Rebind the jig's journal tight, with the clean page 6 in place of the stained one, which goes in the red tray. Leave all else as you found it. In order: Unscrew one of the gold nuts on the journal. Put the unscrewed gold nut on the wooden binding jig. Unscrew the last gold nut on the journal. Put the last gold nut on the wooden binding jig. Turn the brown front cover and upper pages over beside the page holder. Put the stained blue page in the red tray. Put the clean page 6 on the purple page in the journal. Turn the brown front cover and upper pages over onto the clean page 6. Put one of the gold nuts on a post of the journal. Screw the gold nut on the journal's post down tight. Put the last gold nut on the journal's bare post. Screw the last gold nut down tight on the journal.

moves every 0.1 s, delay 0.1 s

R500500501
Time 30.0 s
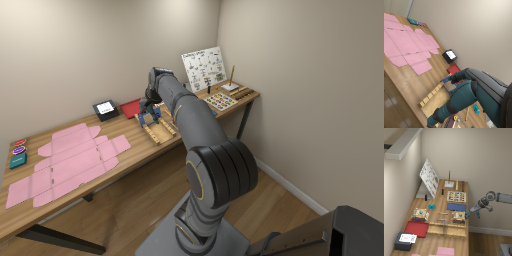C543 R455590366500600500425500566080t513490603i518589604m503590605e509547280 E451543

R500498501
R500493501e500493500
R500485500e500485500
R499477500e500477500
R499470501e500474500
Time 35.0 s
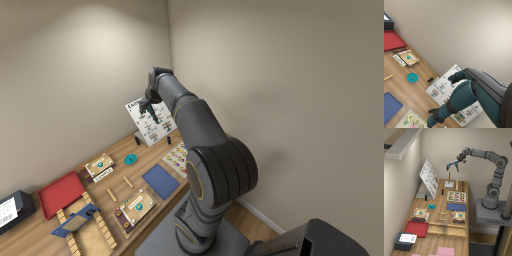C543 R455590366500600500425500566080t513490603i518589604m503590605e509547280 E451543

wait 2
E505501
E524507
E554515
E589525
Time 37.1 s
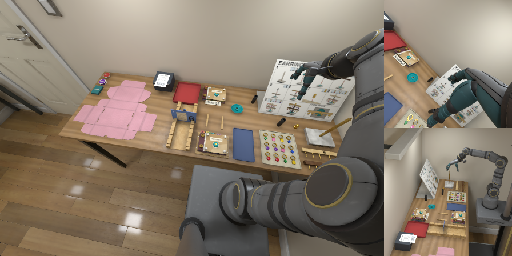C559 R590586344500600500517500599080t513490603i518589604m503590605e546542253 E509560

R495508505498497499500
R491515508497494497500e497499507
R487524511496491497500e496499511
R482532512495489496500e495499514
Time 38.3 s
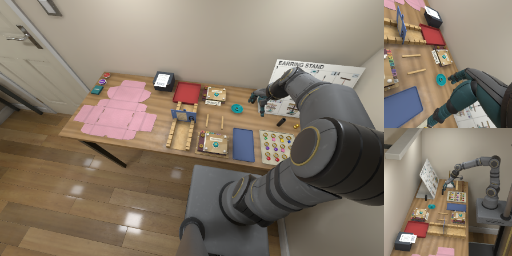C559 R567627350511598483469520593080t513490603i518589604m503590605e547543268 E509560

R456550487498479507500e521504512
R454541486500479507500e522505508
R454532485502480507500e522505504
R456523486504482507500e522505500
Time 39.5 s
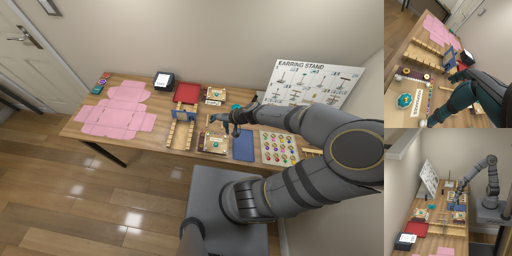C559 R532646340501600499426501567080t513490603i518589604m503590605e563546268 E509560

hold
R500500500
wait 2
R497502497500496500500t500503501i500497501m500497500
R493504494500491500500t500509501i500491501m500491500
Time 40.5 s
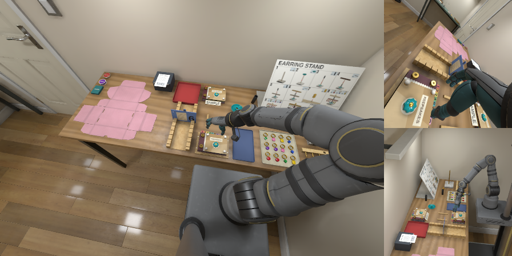C559 R526649335500600501413500550061t513503605i518576605m503577605e568548270 E509560

R470518476499464500500t500507500i500493500m500492500
R471518476500464500500t501514499i500493500m500497500
R473517478500467500500t500501500i500498500m500498500
R477517481500472500500t500501500i500498500
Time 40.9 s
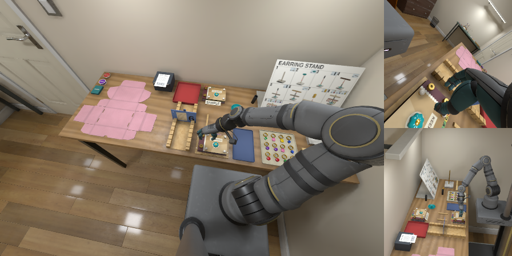C559 R516655327500600500401500510039t513515604i518566606m503568605e572553279 E509560

R485517487500481500500t501518496i500485497m500490498
R493516494t500501500i500498500m500498500
R498511498t500510498i500494499m500496499
Rt499492501i500506501m500502501
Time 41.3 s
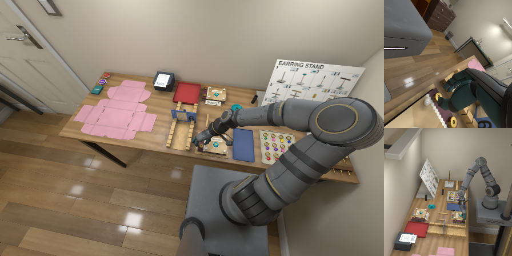C559 R511661323500600500401500488027t513521604i518559605m503562605e573558289 E509560

R500502500500500500500
R500500500
Ri500502500
hold
hold
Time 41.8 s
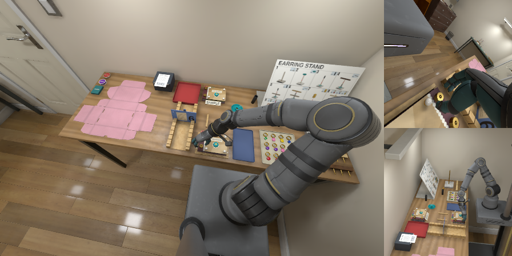C559 R511662323500600500401500488035t512516604i518563605m503563605e573558289 E509560

R501499501
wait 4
R501502500
R501504501
R501506501
R500507501
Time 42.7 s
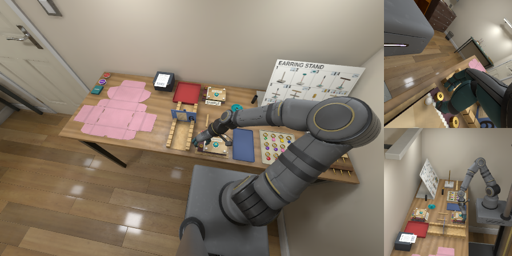C559 R511662323500600500401500488035t512516604i518563605m503563605e573559290 E509560

R500507501
R500507501
R501507501
R501506500
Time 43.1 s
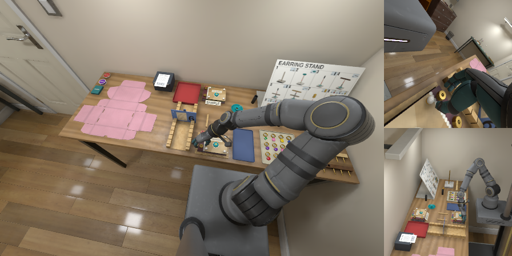C559 R511665323500600500401500488035t512516604i518563605m503563605e574560292 E509560

R501504500
hold
hold
hold
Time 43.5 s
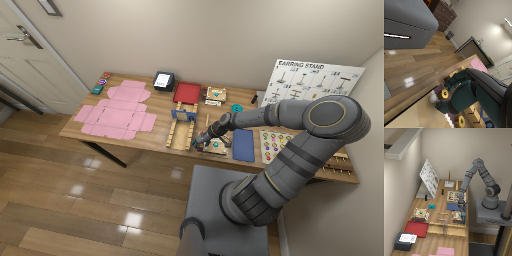C559 R511666323500600500401500488035t512516604i518563605m503563605e574561293 E509560

Rt500503500i500497500m500497500
Rt500505500i500495500m500495500
Rm500495500
Rt500504500i500495500m500495500
Rt500503500i500495500m500495500
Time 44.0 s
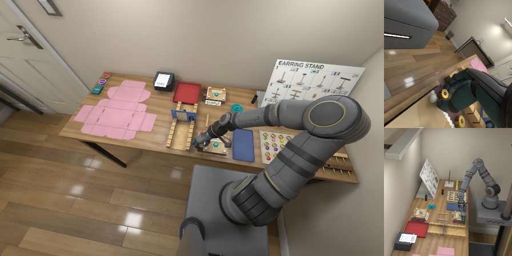C559 R511666323500600500401500488026t513520604i518559605m503559605e574561293 E509560

Rt500503500i500495500m500495500
Rt500503500i500495500m500495500
Rt500504500i500495500m500495500
Ri500500499m500495500
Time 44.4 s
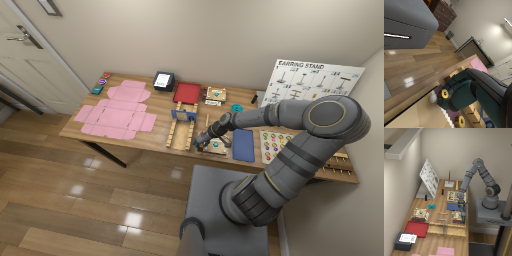C559 R511666323500600500401500488017t513523604i518554606m503552606e574561293 E509560

Rt500499500i500498499m500499499
Rt501507498i500493498m500497498
Rt501515495i499488497m500495497
Rt502518494i499487496m500494497
hold
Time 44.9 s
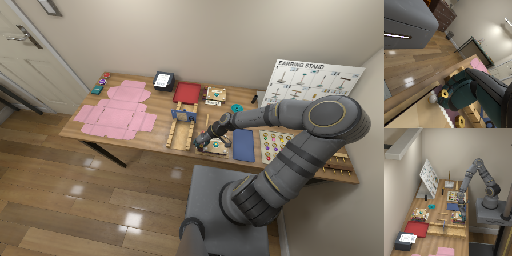C559 R511666323500600500401500488013t513525604i518552605m503551605e574561293 E509560

R500500500500499500500
R500500500500493500500i499487495
R500499501500486500500t501517494
R501499501500479500500
R501499501500474500500
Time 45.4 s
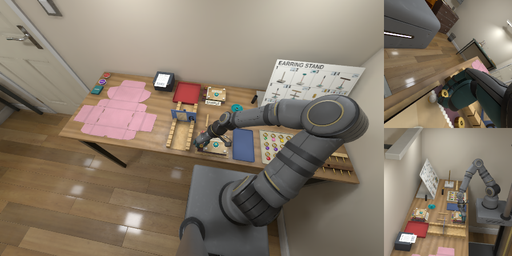C559 R511667323500600500402500482013t513525604i517552605m503550604e574562294 E509560

R500500500500468500500
R500499500500464500500
R500499500500458500500
R500499500500453500500t500519493i500486495m501495498
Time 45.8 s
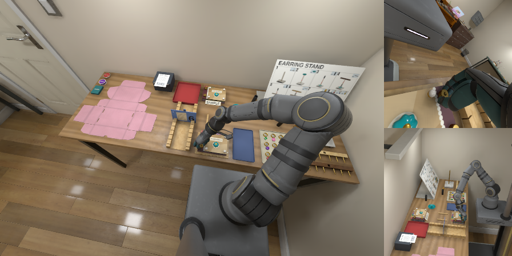C559 R511666323500600500417500444013t513525604i517552605m503550604e571566301 E509560

R500500500500449500500t500520493
R500500500500448500500
R500499500500449500500m500494498
R500499500500449500500
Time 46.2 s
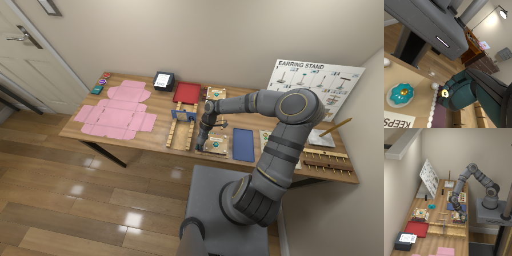C559 R511666323500600500455500411013t512525604i518552605m504550605e566571308 E509560

R500499500500449500500
R500500500500452500500
R500499500500466500500
R500499500500482500500
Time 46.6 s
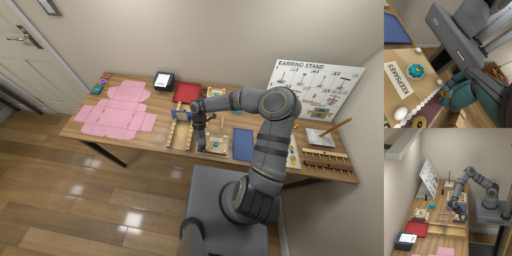C559 R511666323500600499513500401013t512526604i518552605m503550605e557574313 E509560

hold
hold
hold
R501500500500503500500t501510497i499493498m500497499
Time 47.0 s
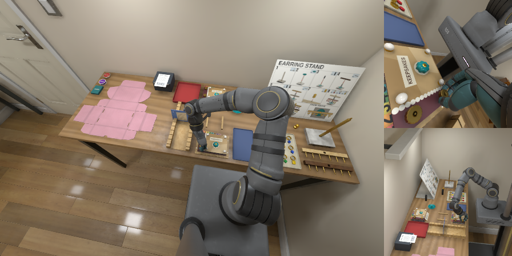C559 R511666323500600499529499404013t512526604i518552605m503550605e555575314 E509560

R501500499500509500500t500501500i500499500m500499500
R501500499500529500500t500499500i500501500m500501500
R501499499500551500500t500499500i500502500m500502500
R501499500500567500500t500499500i500503500m500503500
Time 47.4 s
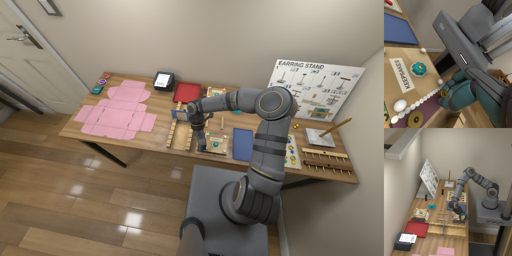C559 R511666323500600500511500401016t511523604i518553605m503551605e557574313 E509560

R501499500500573500500t501498500i500503500m500503500
R501499500500574500500t501495500i500505500m500507500
R501500500500574500500t502495500
R501500501499575500500t501498500
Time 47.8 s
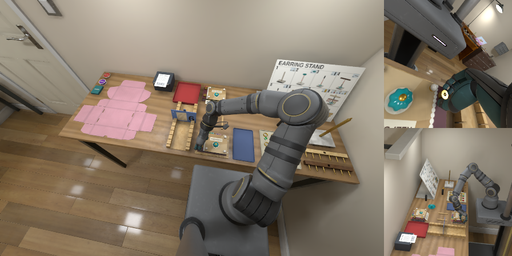C559 R511666323500600500433500425024t512520604i518557605m503556605e568569305 E509560

R501500501499571500500m501502500
R502499500500550500500
R502500500500526500500
hold
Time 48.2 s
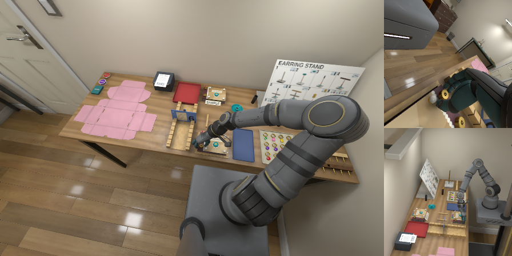C559 R511666323500600500400500492028t513519604i518559605m504559605e575561292 E509560

hold
hold
Rt500503500i499497500m500497500
Rt500505500i499495500m500495500
Ri500495500
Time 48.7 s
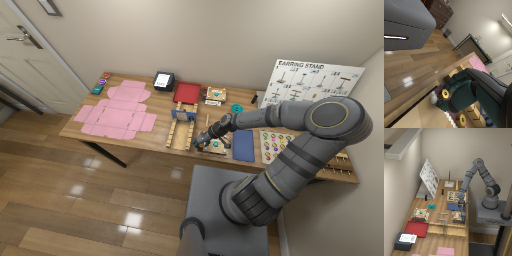C559 R511666323500600499400500493025t513520604i518558605m504558605e575561292 E509560

Rt500504500i500500499m500495500
Rt500504500i500500499m500495500
Rm500495500
Rt500501500i500499500m500499500
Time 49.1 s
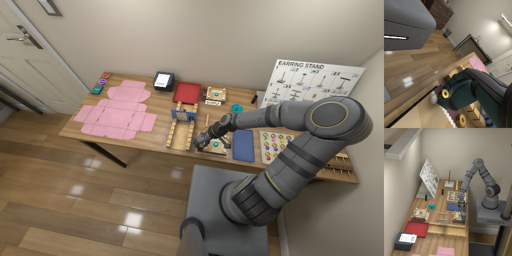C559 R511666323500600499400500493018t513525605i518557605m504553606e575561292 E509560

Rt500505499i500496500m500498499
Rt501510497i500493499m500497498
Rt501512496i500492498m500496498
R500499500500496500500t501513496i500492498m500494498
R500499500500476501500t500509498i500495499e493505512
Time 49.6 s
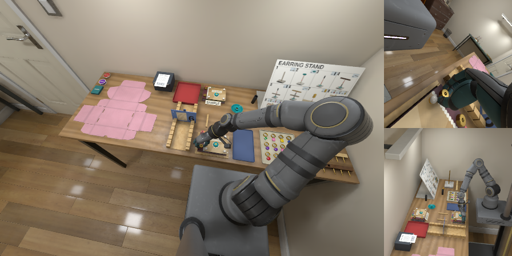C559 R511666323500600499400500493014t513526604i518554605m503553605e575561292 E509560

R499499500500451501500
R500499500500433501500t500509497m500496498
R500499500501425500500t500511497
R501499500501424500500t500512496i499494498m500496498
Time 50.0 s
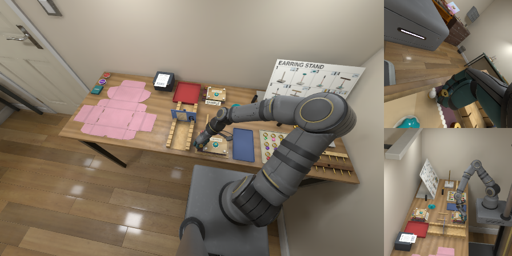C559 R511666323499600499419499442014t514526604i518554605m503551605e570567302 E509560

R501500500501424499500t500513496i499493498m501495498
R501500500500424499500t500514495i499492497
R501499500500428499500
R501499500500448500500
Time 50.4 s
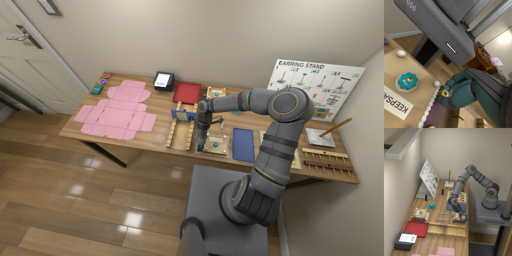C559 R511666323499600500495500400013t514526604i518553605m503552605e558573312 E509560

hold
hold
R501499500t498509498i500495499m500496499
hold
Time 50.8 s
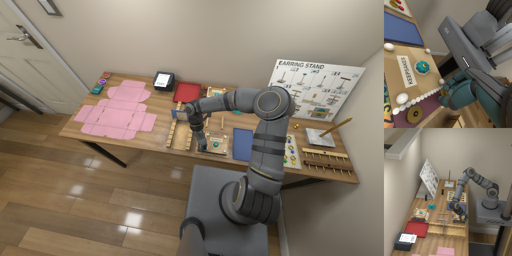C559 R511666323499600500529500404013t514526604i518554605m504552605e555574314 E509560

Rt499507498i500496499m500497499
R501499500500503500500t500503499i500499499m500499499
R501500500500509500500t501500500i499500500m500500499
R501500500500529500500t500499500i500501500m500501500
